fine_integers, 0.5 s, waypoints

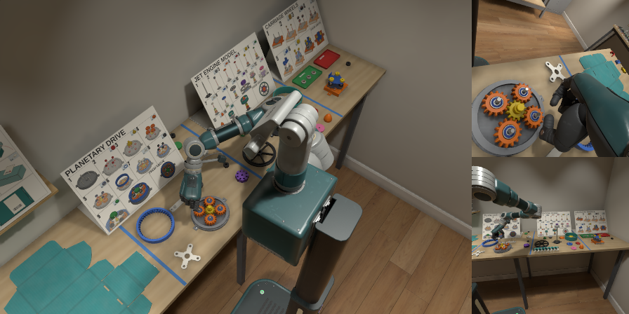R 399 -33 82, -1 1 -100, -48 87 1, 7, tips 18 31 105, 18 62 106, 7 44 73, -10 40 65, -21 39 59. Base. Camera -150 525 1351, 34 -51 -79, -83 -56 0
39923,-3326,8151,7859,-30381,-171,699,1776,3087,10468,1831,6203,10605,659,4369,7319,-961,3984,6501,-2132,3931,5898,0,0,0

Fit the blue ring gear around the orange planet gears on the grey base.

39969,-3344,8214,7846,-30361,-173,2289,1787,1623,12031,1509,8067,12342,657,4372,7339,-961,3982,6585,-2112,3935,5915,2,4,0
